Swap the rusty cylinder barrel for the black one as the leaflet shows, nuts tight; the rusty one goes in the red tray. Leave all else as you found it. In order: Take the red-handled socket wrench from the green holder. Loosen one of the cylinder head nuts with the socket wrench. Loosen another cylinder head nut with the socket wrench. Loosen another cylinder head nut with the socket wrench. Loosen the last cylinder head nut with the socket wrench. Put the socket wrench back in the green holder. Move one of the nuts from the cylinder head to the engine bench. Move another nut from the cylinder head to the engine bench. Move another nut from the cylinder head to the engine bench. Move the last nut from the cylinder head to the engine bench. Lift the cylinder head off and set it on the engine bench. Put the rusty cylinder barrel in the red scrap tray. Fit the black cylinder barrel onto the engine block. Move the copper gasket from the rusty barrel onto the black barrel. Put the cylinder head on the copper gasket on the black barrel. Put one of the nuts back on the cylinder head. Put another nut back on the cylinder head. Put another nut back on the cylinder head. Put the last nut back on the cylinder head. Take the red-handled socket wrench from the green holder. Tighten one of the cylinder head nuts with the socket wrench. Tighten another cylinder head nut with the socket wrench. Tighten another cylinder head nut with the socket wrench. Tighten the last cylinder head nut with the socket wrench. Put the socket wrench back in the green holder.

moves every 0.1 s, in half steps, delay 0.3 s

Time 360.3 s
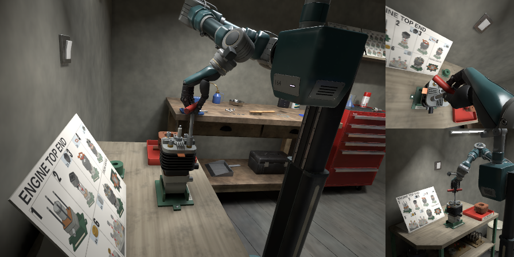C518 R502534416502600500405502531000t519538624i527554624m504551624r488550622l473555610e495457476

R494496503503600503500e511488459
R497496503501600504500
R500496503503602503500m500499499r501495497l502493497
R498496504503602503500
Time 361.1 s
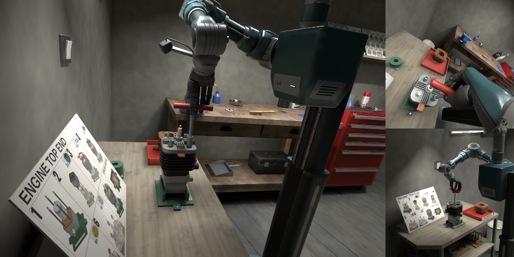C518 R502534416501600499505501600000t515536624i527550623m504552624r487553622l474561611e496458466

R500496500503578500500e491520539
R500496497503552500500t507536483i494490495m501497499r503487494l501487496
R499496496503528500500i494491495l500489497
Rt509536483i494492496l499489497
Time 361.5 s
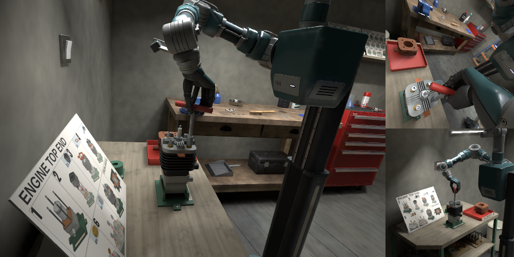C518 R502534417500600499570500572000t512535624i526548622m504553624r486556623l475567611e494461473

Rt510536483i496494497r501487493
Rt510535484i499497499r501488494l497495499
R502496496501500499500t510529488i500501501m500497500r501489495l497495499
R502496496500486497500t510524491i500502501m500498500r501490495l496496499
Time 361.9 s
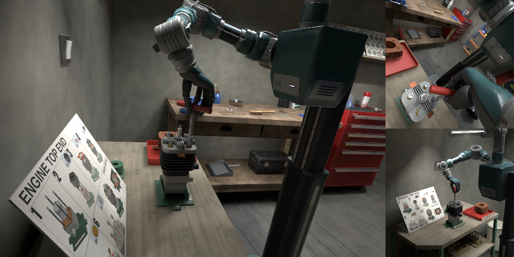C518 R502534417500600500579500562001t511535624i520549623m504554625r488558624l475571610e494462474

R503498494500464497500t509520493m500498499r501491495l496497500
R504498496500442497500t507517495i500501500m501498499r501491496l496496500
R507496496501442499500t505513495r501493497l498493499
R507496499500456500500t501511496i499495498m501496498r500493496l501498500
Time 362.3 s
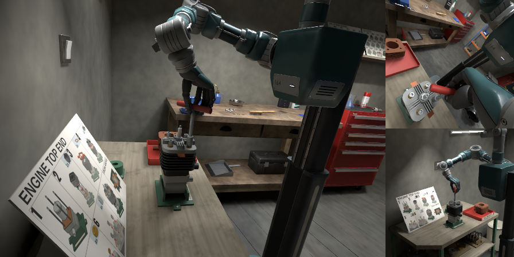C518 R501534417500600500573500568002t514538624i521553625m504557626r488558623l474571609e494462472

R506496500500476500500t499510496r500495497l501499500
R504498499499490499500t498508497l501500501
Rt497505499i500496499m500497499r500499500
hold
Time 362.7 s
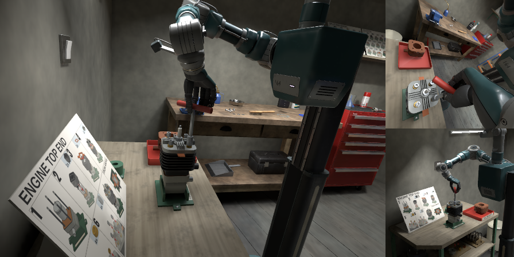C518 R502534416500600500545500589001t520540623i521557625m504557626r488554621l472566609e495461468

Rt496505498l500499500
Ri500497499r500497499
R503498500
R503488500
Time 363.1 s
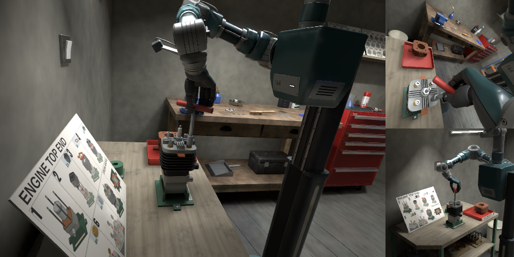C518 R502534416500600500541500591002t519539624i521556625m504557626r488554621l472566610e495461468

R503474500
R501464501500502500500e507476504
R500462506500504500500t496506498l500499500
R494458520498510504500
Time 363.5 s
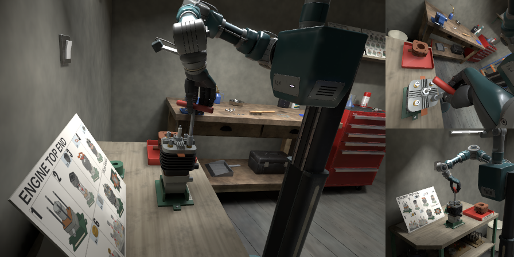C518 R502533416500600500541500591002t518538624i521555625m504556626r487554621l472565609e495460468

R488452537497518506500t495508498i500497499m500496498r501497499e509464550
R479450550496524507500t496509497i500496499l500499500e517448558
R472452555496528507500t496509497m500495498e519454563
R460478539496524507500l500499500e508482545
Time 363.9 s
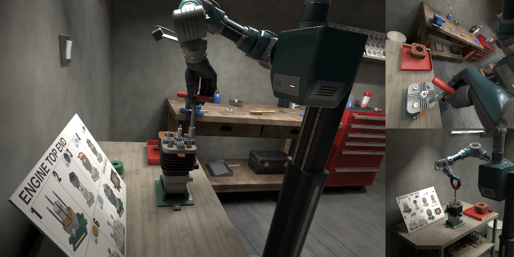C518 R501526418499600499544501590003t518538624i521555625m504557626r487553621l472565609e496456471

R447514517497518506500t495509497r500498499l500499500
R446538499500510503500l500498500
R456542492500506503500
R473536492
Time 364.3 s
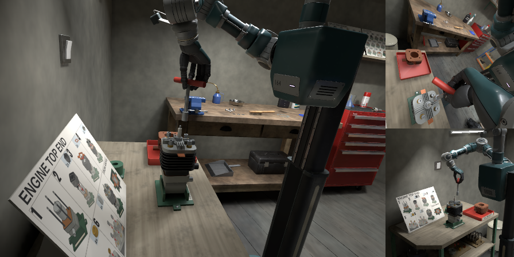C518 R493518429494600496561507579002t517538624i521555625m504556626r488553621l472564609e498449484

R489528497500502503500
R499518499t495509497l501499500
hold
hold
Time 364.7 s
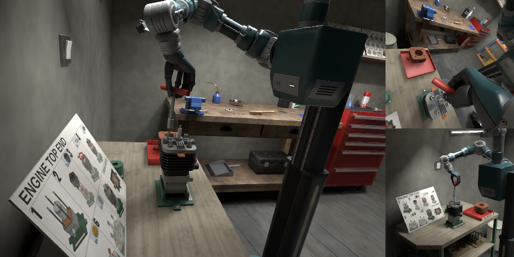C518 R484527428492600496564508577002t517538624i521555625m503556626r488553621l472562609e496454481

hold
R503498497501504499500
R501498499504510496500
R501500499506512494500
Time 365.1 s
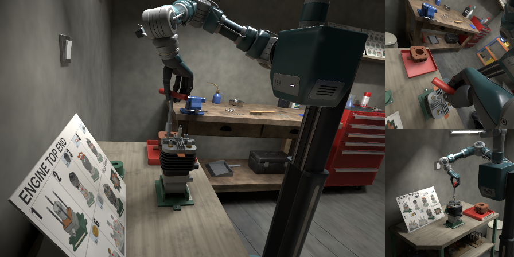C518 R484528428492600496564508576002t517538624i521555625m503556626r488553621l473561609e496455481

R501500499504512496500
R501500499504508499500
hold
R504498499500500500500
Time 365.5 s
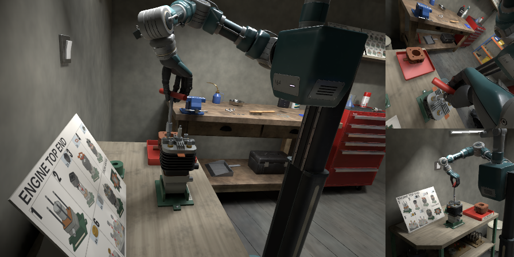C518 R484528428495600500570504571002t517538624i521555625m503556626r488553621l473561609e495456480

hold
hold
hold
R504500499
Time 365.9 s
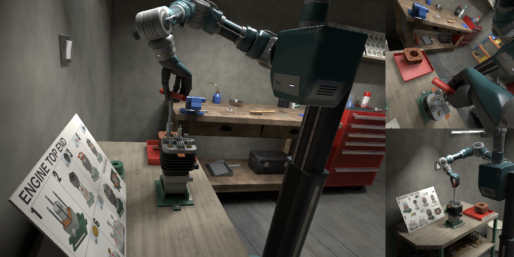C518 R484529428495600501571503570002t517538624i521555625m503556626r488553621l473561609e495456480

R504502499
Rt494509496m501494497l500499500
R501502499
R501504499
R503506497
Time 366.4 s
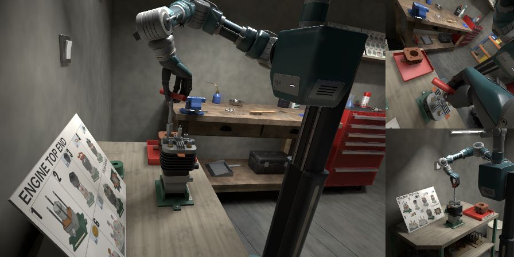C518 R484529428495600500571503571002t517538624i521555625m503556626r488553621l473561609e495456480

R504504499
R504502499
hold
hold
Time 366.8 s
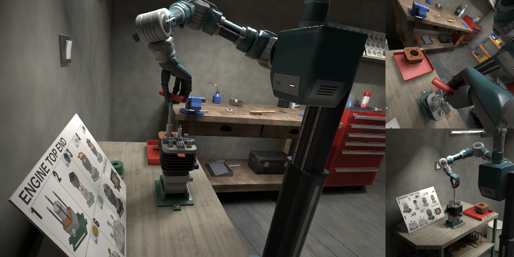C518 R484530428495600500571503571002t516538624i521554625m504556625r488553621l473561610e495457479

hold
R503502500500498500500
R503508500t495510497i500498499r500499500l500498499
R503512500
R503510497
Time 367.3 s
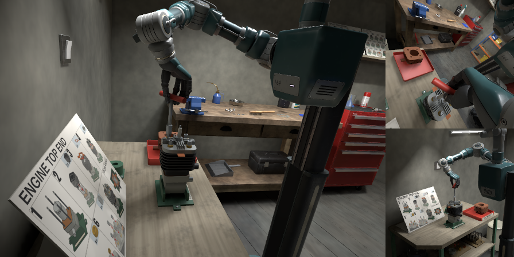C518 R484531428495600500570503571002t516538624i521554625m504556625r488553621l473561610e495457480

hold
R503500497r500498499l501500500
hold
hold
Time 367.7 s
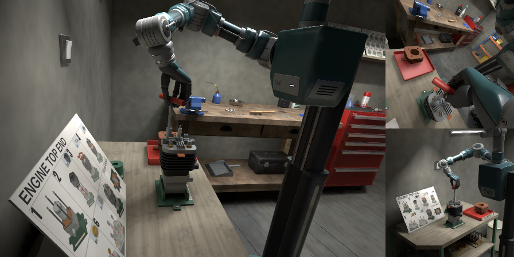C518 R484533428495600500570503571002t516538624i521555625m504556625r488553621l472560609e495458479

Rt497505499i500499500m500497499r500499500
Rt501500500i500500501m500499500r501500500l500499500
Rt500499500i500501500m500501500r500501500l500501500
Rt500499499i500501499m500502499r500502500l500502500
Rt499498499i500502499m500503499r500503500l500503500
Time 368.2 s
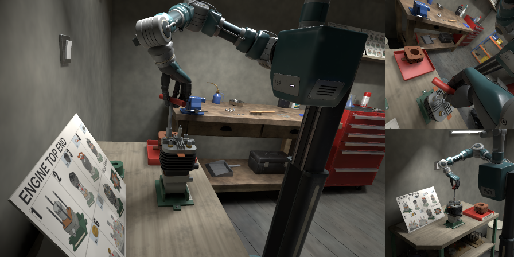C518 R484533428495600500570503571004t517537625i521556626m504557626r487553621l473560609e495458479

Rt499498500i500503500m500503500r500503500l500503500
Rt499492500i500509500m500508500r500508500l499508500
Rt499487500i500514500m500512500r500514500l499513500
Rt499487500i500513500m500512500r500511500l500511500
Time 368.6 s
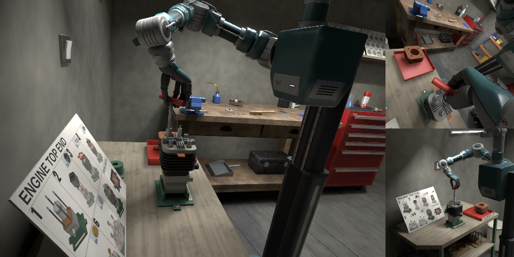C518 R484533428495600500570503571009t517535624i521558625m504560625r488556621l473563609e495458479

Rr500510500
Rt499496500r500507500
Ri500501500
Rr500502500
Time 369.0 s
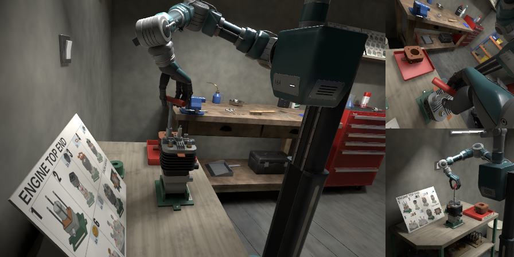C518 R484533428495600500570503571034t516523624i521571625m504572625r488568621l472575609e495458479

hold
R509494495486498505500
R520482489459494512500
R529472486437490516500
R533470485430490517500e524494621
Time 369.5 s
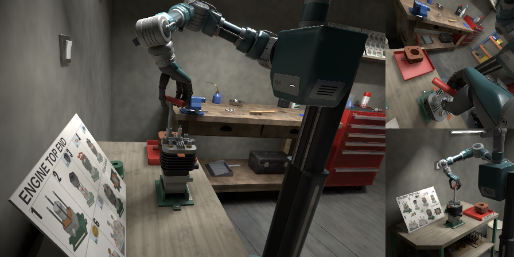C518 R484533428495600500570503571038t515520624i521573625m504573625r488574621l473576609e495458479

R526476486445492514500
R514486489472496508500
R504496490
hold
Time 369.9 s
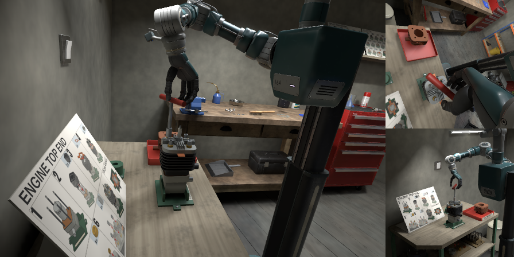C518 R488527424485589458563541565038t515520624i521573625m504573625r488574621l473576609e499456503

hold
hold
hold
R503500503
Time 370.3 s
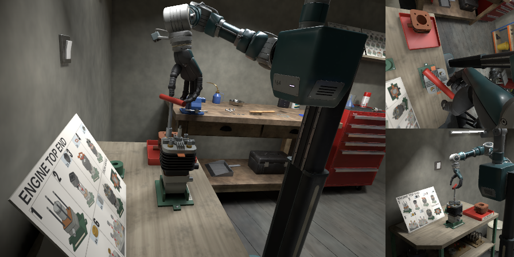C518 R489526422484586452562547563038t515520624i521573625m504573625r488574621l473576609e499456504

hold
hold
R504500499
hold
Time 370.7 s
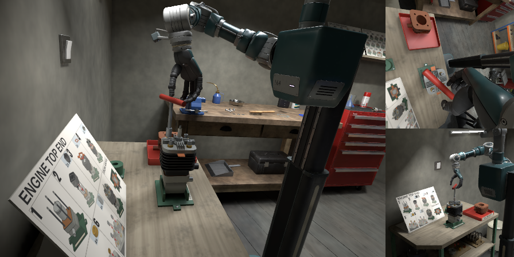C518 R489526423484586452562547563038t515520624i521573625m504573625r488574621l473576609e499456505

R500500494
R475500460500496500500
R446500424500492500500
R412500440500488500500
R391500494500488500500
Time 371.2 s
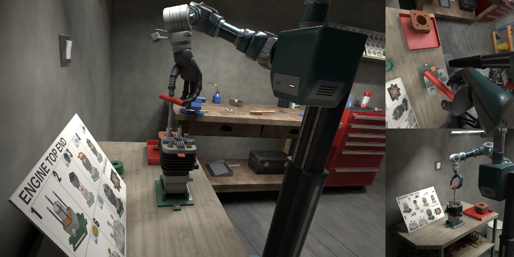C518 R487526421485586451561547563038t515520624i521573625m504573625r488574621l473576609e498457502

R412500565499488501500
R457500611499488501500e517504578
R526498614500488503500
R580498587501490501500
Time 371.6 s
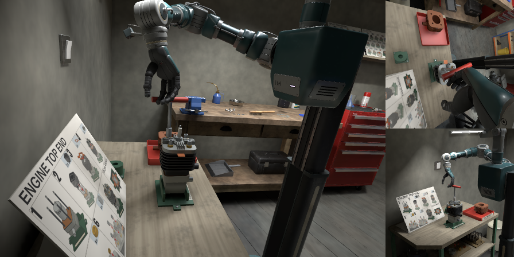C518 R470527415489586451557546568038t515520624i521573625m504573625r488574621l473576609e495460492

R614500524500490500500
R617500463500488500500
R580500410501488499500e480484436
R528500379501488499500
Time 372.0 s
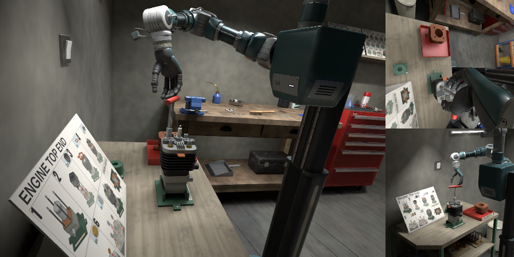C518 R480527436492586449550548572038t515520624i521573625m504573625r488573621l473576609e501460513

R463500389501488499500
R412500423500488500500
R391500491499488501500
R399500550499488501500
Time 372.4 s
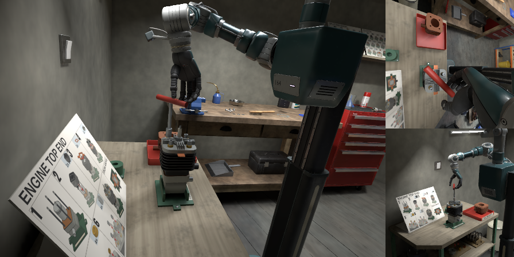C518 R487527415497586450543546577038t515520624i521573625m504574625r488574621l473576609e496458495

R447498598499490501500e510506565
R503498616499490501500e523496597
R566498592499488501500
R609500548500488500500
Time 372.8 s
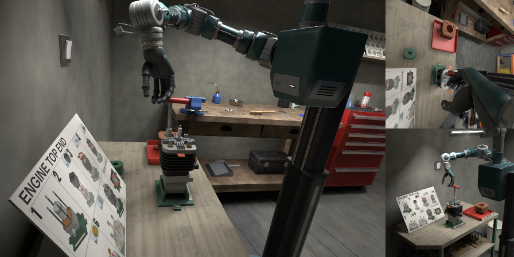C518 R468527421502586449537547580038t515520624i521573625m504573625r488574621l473576609e495461496

R618500478503488500500
R598500423503488500500
R541500386501488499500e472488402
R481502379501488499500
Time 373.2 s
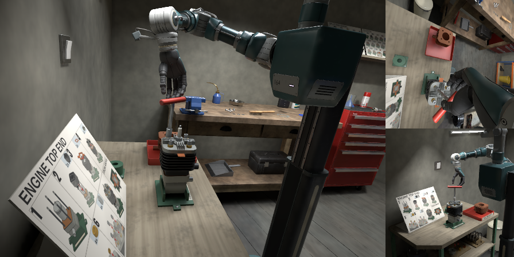C518 R485527433505586449530548583038t515520624i521573625m504573625r488574621l473576609e500460511

R424500415500488500500
R393500467499488501500
R396498536497490500500
R427500589499490501500
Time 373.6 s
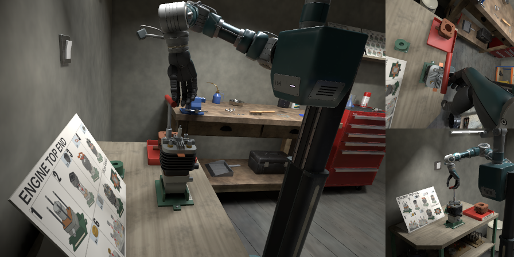C518 R485527411511587451523546586038t515520624i521573625m504574625r488574621l473576609e495459489

R488498614499488501500e518498594
R549498609499488501500e530490607
R601498559500488500500
R623500501503488500500
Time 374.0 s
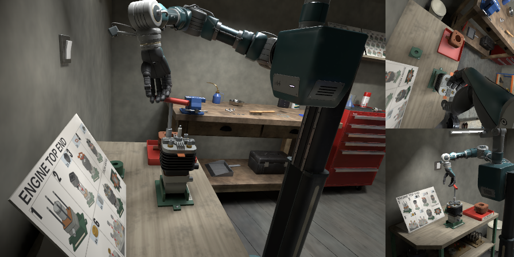C518 R469528422514586451517547587038t515520624i521573625m504573625r488574621l473576609e494462493

R602500436503488500500
R560500392501488499500
R497502381501488499500e473498391
R440502400500490500500e479506398
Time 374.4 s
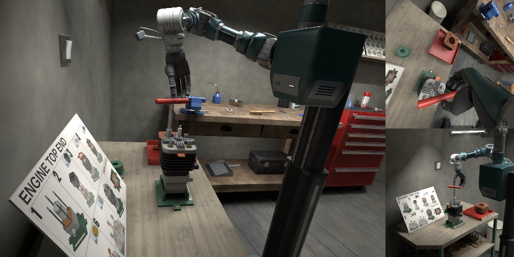C518 R489527431517586452509547588038t515520624i521573625m504573625r488574621l473576609e499460509

R399500455499490501500e487516440
R388500516499488501500e493520487
R419500578499488501500e502512545
R467498612499488501500e512504588
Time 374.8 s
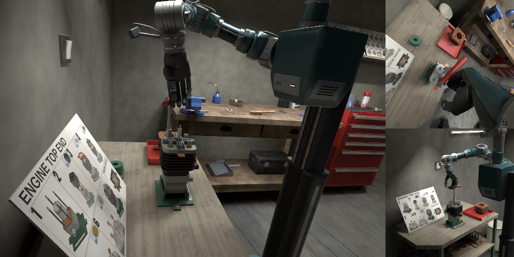C518 R485528409522586454502546589038t515520624i521573625m504574625r488574621l473576609e495459488

R536498610499488501500e523496608
R590498580500488500500e528494595
R613500514501490499500e515490538
R604500455504490502500
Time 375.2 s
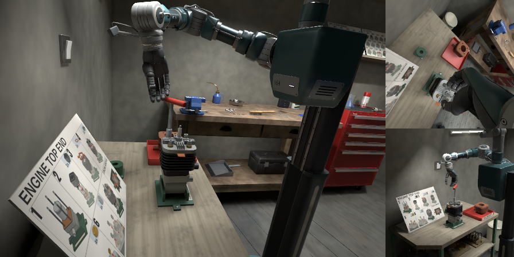C518 R473528428526586456493547588038t515520624i521573625m504573625r488573621l473576609e497461501

R553510446524486516500
R498518474545484532500
R466524499556484541500
R465526506556484544500
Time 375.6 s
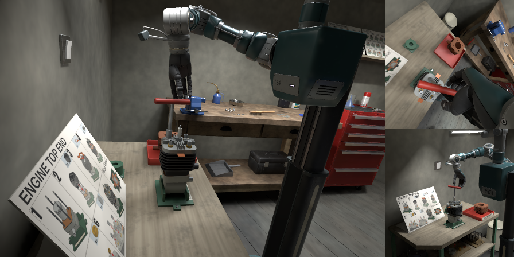C518 R492529427525590463484541590038t515520624i521573625m504573625r488574621l473576609e497458499

R477516505538488530500
R492504500
R500498500503500503500
hold
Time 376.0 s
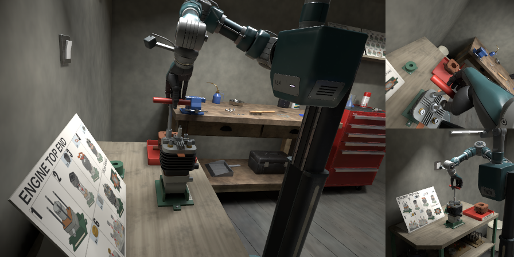C518 R484534428502600499468502595038t515520624i521573625m504573625r488574621l473576609e496454479

Rt500502500i500499500m500498500r500498500l500498500
R503500497t500505500i500496500m500495500r500495500l500495500
hold
Rt500504500i500496500m500495500r500495500l500495500
